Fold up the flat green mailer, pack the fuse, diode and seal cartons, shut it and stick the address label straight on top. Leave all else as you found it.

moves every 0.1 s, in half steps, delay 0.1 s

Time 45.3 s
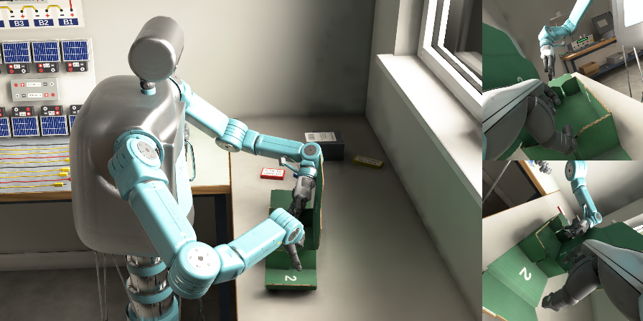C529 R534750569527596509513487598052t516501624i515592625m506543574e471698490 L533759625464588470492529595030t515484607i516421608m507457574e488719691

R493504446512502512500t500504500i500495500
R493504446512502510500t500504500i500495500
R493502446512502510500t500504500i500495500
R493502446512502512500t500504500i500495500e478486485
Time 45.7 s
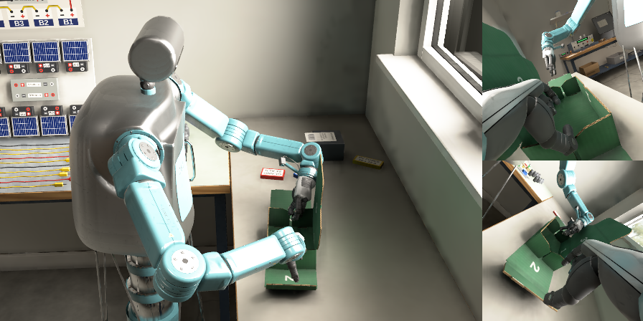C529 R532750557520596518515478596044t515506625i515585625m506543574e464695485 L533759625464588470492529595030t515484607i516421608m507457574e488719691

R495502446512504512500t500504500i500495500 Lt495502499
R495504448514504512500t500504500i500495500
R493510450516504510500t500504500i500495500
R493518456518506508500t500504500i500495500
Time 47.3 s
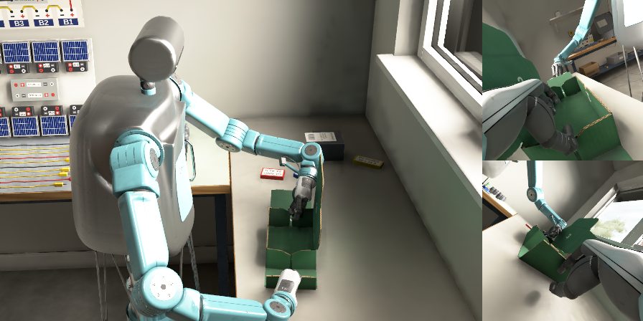C529 R529764551524578558529437572012t515525625i515562626m506543574e451713492 L533759625464588470492530595031t516485607i516421608m507457574e488719691

R505516528t500505500i501495500
R504522518t500505500i500495500
R506524512t500505500i500496500
R506522510t500506500i500496500
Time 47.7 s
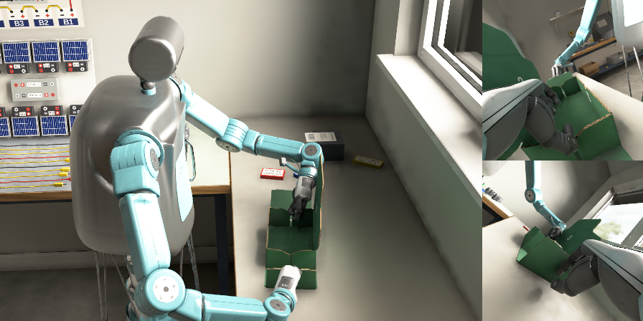C529 R529766557525575561528434570003t515531625i516554625m506543574e452717496 L533759625464588470492530595031t516485607i516421608m507457574e488719691

R506516510t499506500
R504510510t500506500
R504500508t500506500
R502490510t500504499
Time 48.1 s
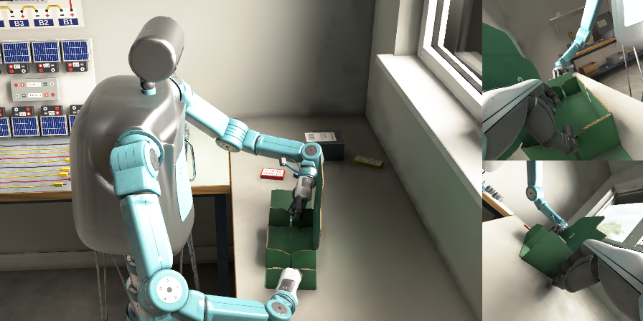C529 R530769559525575561528434570000t515537625i517548625m506543574e453719498 L533759625464588470492530595031t515485607i516421608m507457574e488719691

R504480512502498500500t500507498i500499500m500500499 Lt497502499
R504474512504496498500t500506498i500501500
R504468516504490498500t500507498i500499500m500500498
R505464522504486498500
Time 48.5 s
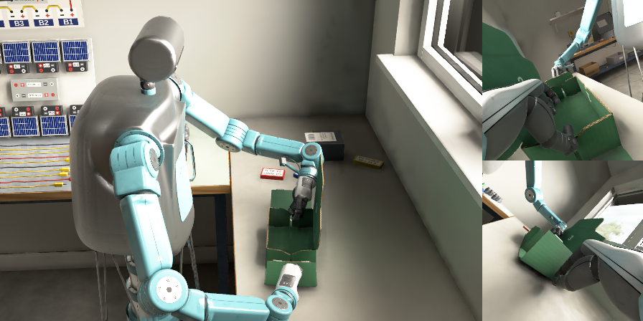C529 R530766560524575562527433570000t515537625i517548624m506543573e453718497 L533759625464588470492530595031t516485607i516421608m507457574e488719691

R505466524506484500500t501501499i500505501
R505468526506482500500t500491499i498517502m500500501
R505474530506482500500t500484499i498524501m500500502e532494509
R507478536504480500500t500484500i498525501
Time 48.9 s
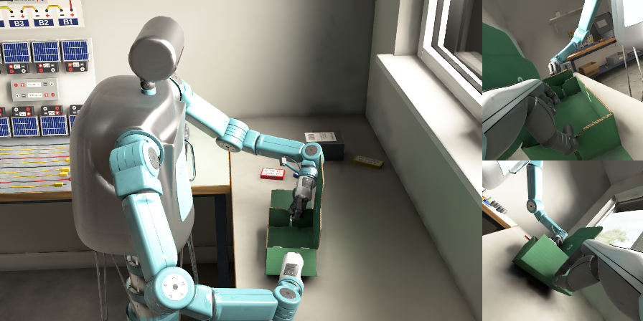C529 R531758564518572567518431570000t515536625i517550625m506543572e457717498 L533759625464588470493530595031t516485607i516421608m507457574e488719691

R509480542502480500500i498521500
R509482546500482500500i499514499
R507488550500486500500
R507494552500490500500t500505500i500501500
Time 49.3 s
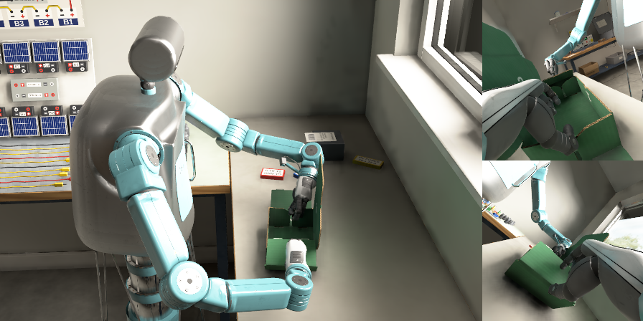C529 R531754572508571570508430571025t515520625i515577625m506543574e465717501 L533759625464588470493529595031t516485607i516421608m507457574e488719691

R507500546494494500500t500504500i500497501 Lt496501499
R507502538490498500500t500503500
R505502524i500495500
R502502508i500494500
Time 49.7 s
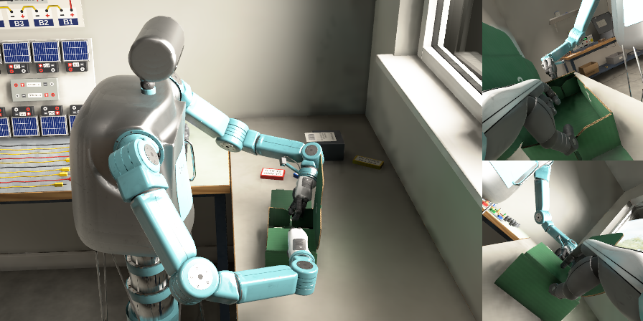C529 R532753581505573568505431573024t515522625i515578625m506543574e470717505 L533759625464588470493529595031t516485607i516421608m507457574e488719691

hold
Rt501505499i501496500
Rt501507498i501494499m500500498
Rt501509499i501493499 Lt497502500
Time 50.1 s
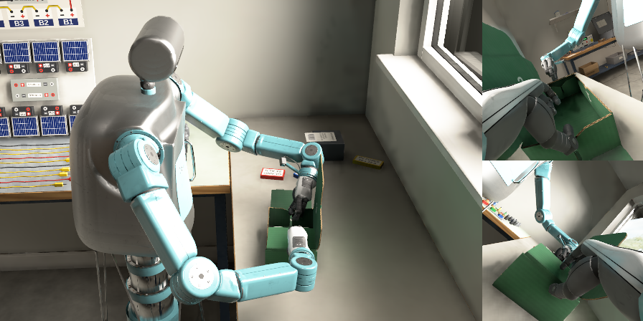C529 R532753583505574567505433574022t515522625i514574626m506543574e470717505 L533759625464588470493529595030t516484607i516421608m507457574e488719691

Rm500500497
hold
Rt501507498i501495499m500500498
R502502504498500502500
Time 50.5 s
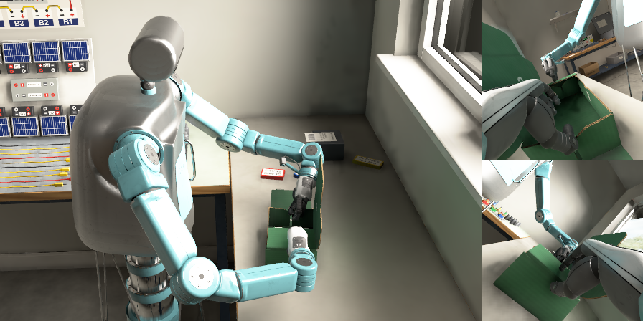C529 R532753583505574567505433574015t515526624i515570625m507543571e470717505 L533759625464588470492530595030t516484607i516421608m507457574e488719691

R504504512492500502500t500505499i500497500
R507508520486500500500t500501500i499499500m500500502
R505512520482502500500t500498501i499501501
R504516514482502502500t500497500e516482494
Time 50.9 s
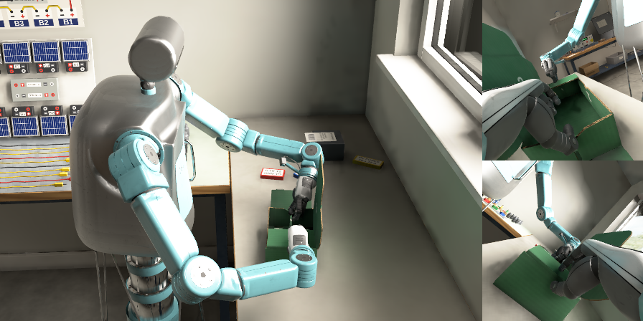C529 R533754584505577563505437577014t515527624i516568625m507543570e471716505 L533759625464588470493530595031t516485607i516421608m507457574e488719691

R502520512486500502500i500502501m500500502e514488498
R502518508492500500500t500499500i500501500m500500502
R502518506494500500500
R502518506494500502500t500502500i500497499 Lt497502499
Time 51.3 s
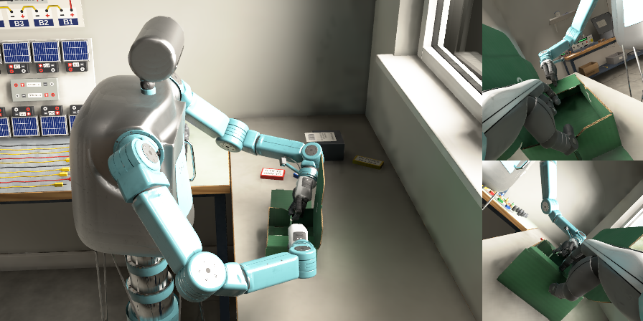C529 R533756585505583555506445583019t515523624i515570626m507543573e473714504 L533759625464588470493530595030t516484607i516421608m507457574e488719691

R502516504494500502500t501507499i501492499m500501499
R500516504
R500516502494500500500m500500498
R500516502
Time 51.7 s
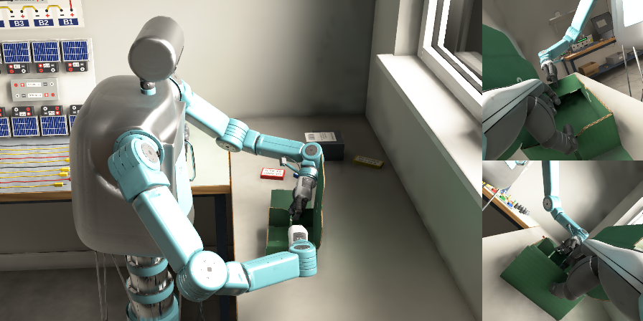C529 R533757586504585552506448585018t515524624i515569625m507543573e474713505 L533759625464588470493529595030t516484607i516421608m507457574e488719690

R500516504494500502500
R500516504492500502500
R500516504490498502500
R500516502488498502500
